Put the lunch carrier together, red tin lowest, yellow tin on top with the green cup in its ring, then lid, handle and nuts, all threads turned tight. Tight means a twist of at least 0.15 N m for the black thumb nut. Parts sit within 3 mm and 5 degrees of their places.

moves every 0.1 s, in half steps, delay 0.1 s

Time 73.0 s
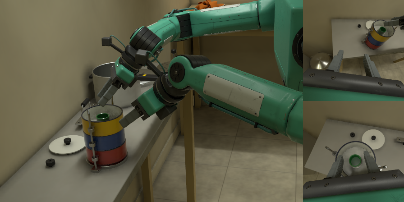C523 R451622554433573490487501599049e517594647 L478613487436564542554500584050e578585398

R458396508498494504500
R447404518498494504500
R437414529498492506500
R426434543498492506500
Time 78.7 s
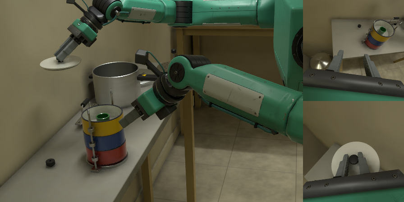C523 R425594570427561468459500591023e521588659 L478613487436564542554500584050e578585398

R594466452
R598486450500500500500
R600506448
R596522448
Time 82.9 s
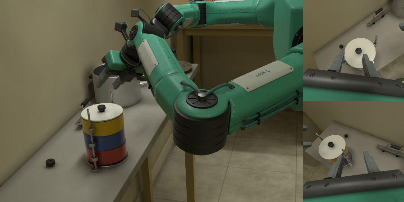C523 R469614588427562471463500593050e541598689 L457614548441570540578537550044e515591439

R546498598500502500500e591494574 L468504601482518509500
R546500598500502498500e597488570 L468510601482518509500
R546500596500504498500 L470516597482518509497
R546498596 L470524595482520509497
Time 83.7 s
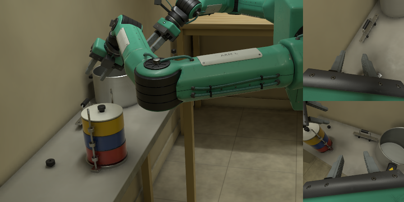C523 R487614630427563474467501594050e584593716 L443621590443574536581556514041e498588481

R546498594502502500500 L473560579482518509500
R544498592500504500500 L473564577484518509500
R540498586 L475566575484518509500
R531498567 L475564571486518507500
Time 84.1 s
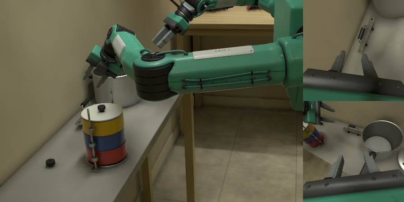C523 R497615652426563476470501595050e615587721 L436636610443575533578562493041e497593506

R524498547 L477558567488516507500
R513498523 L482548551
L487532533498502502500
L493516514
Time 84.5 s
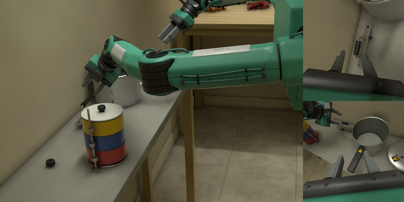C523 R501615661426563476470501595050e623585720 L432646622443576532575564481041e499596519

hold
hold
hold
hold
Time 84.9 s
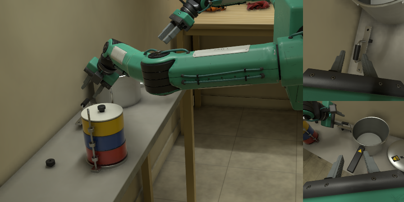C523 R501615661427564476470501595050e623585720 L431649624443576532575564481041e500598522

hold
R500498496 L500498496
R500498494
hold
hold
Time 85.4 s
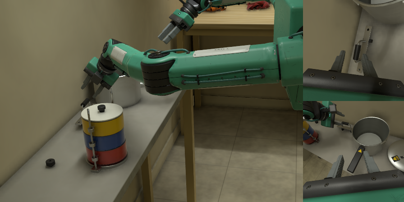C523 R501615661427564476470501595050e622585720 L430649624443576532575564481041e500598522

hold
L490512498
L476528499
L474542503500498500500
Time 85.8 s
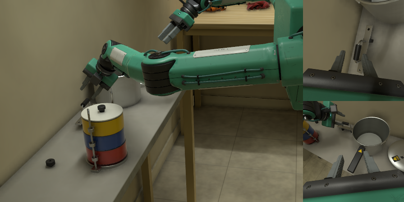C523 R501615661426564476470501595050e622585720 L428652624443576532575564481041e501600524

L478544505
L486542503
L492532504
L498518500
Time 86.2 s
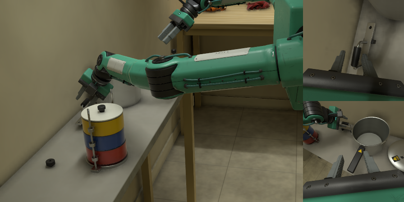C523 R501615661427564476470501595050e622585720 L424660625443576531575564482041e503603529

hold
hold
L502496498500500502460
hold
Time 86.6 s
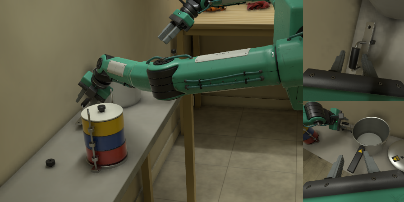C523 R501615661427564476470501595050e622585720 L424662626443576531575564482041e504605530

hold
hold
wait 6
L504474496
L504450492
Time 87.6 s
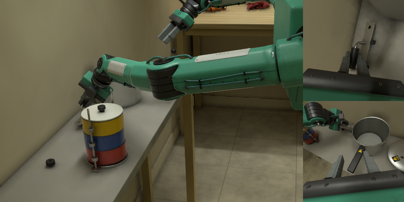C523 R501615661427564476470501595050e622585720 L424662626442575531574564482017e504605530

L507424478
L512412462500502500500
L514402451500504500500
L514402445500506498500
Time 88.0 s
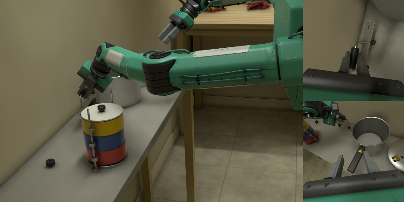C523 R501615661427564476470501595050e622585720 L425648622442575531574565481017e500598523

L516404441500506500500
L519408435500504500500
L521418427500504500500
L521424419500506500500
